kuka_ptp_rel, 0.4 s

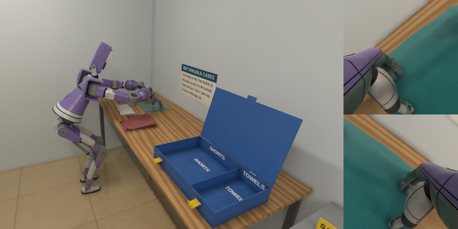R joints 106 25 -74 74 44 -69 52, 690 -94 17, 0 1 -100, 100 -2 0, 62, tips 15 8 124, 21 86 126, 4 86 125, -13 86 121. L joints 102 24 -66 71 43 -68 41, 700 100 17, 0 0 -100, -100 8 0, 62, tips 15 -8 124, 21 -85 125, 4 -85 125, -13 -86 121. Torso joints 319. Base. Camera -196 -2007 789, 45 81 -37, 88 -47 6

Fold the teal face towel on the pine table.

R: PTP_REL {A1 -0.06, A2 -0.05, A3 -0.01, A4 -0.10, A5 -0.04, A6 0.07, A7 -0.02}
R: GRIP(60.2)
R: SET_thumb({thumb_x 1.1, thumb_y 2.9, thumb_z -0.1})
R: SET_index({index_x 0.1, index_y -3.0, index_z 0.0})
R: SET_middle({middle_x 0.0, middle_y -1.1, middle_z -0.3})
R: SET_ring({ring_x 0.0, ring_y -5.2, ring_z 0.0})
L: PTP_REL {A1 -0.08, A2 -0.07, A3 -0.02, A4 -0.17, A5 -0.05, A6 0.14, A7 -0.04}
L: GRIP(60.0)
L: SET_thumb({thumb_x 0.9, thumb_y -3.1, thumb_z -0.1})
L: SET_index({index_x 0.0, index_y 2.2, index_z 0.0})
L: SET_middle({middle_x 0.4, middle_y 0.9, middle_z -0.6})
L: SET_ring({ring_x 0.0, ring_y 5.2, ring_z 0.0})
